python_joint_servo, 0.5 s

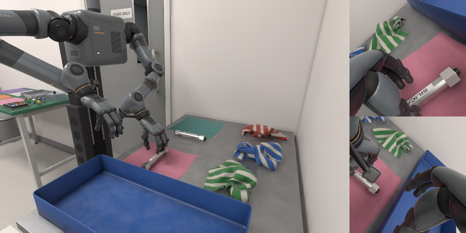R joints -26 90 -23 136 8 -38 76, 394 -304 988, 1 0 -100, 100 7 1, 86, tips 17 -5 123, 28 96 125, 6 98 125, -17 97 121. L joints 43 3 -85 71 5 -71 94, 487 -156 864, 1 0 -100, -100 3 -1, 40, tips 17 -19 123, 26 -75 125, 6 -76 124, -15 -75 121. Torso joints 813. Base. Camera 920 -754 1260, -45 83 -32, 88 48 0
right.servo_j([-0.458, 1.569, -0.406, 2.379, 0.137, -0.664, 1.330])
right.gripper.move(0.086)
right.move_thumb(0.017, -0.005, 0.123)
right.move_index(0.028, 0.096, 0.125)
right.move_middle(0.006, 0.098, 0.125)
right.move_ring(-0.017, 0.097, 0.121)
left.servo_j([0.756, 0.052, -1.484, 1.236, 0.082, -1.235, 1.644])
left.gripper.move(0.040)
left.move_thumb(0.017, -0.019, 0.123)
left.move_index(0.026, -0.075, 0.125)
left.move_middle(0.006, -0.076, 0.124)
left.move_ring(-0.015, -0.075, 0.121)
torso.move(0.813)
base.move(0.000, 0.000, 0.000)

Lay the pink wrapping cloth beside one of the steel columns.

right.servo_j([-0.339, 1.444, -0.565, 2.338, 0.078, -0.671, 1.220])
right.gripper.move(0.067)
right.move_thumb(0.017, 0.010, 0.126)
right.move_index(0.027, 0.082, 0.125)
right.move_middle(0.006, 0.088, 0.125)
right.move_ring(-0.016, 0.087, 0.121)
left.servo_j([0.698, 0.248, -1.526, 1.513, 0.022, -1.224, 1.581])
left.gripper.move(0.028)
left.move_thumb(0.017, -0.026, 0.123)
left.move_index(0.026, -0.071, 0.124)
left.move_middle(0.006, -0.074, 0.124)
left.move_ring(-0.015, -0.073, 0.121)
base.move(0.000, 0.000, 0.001)
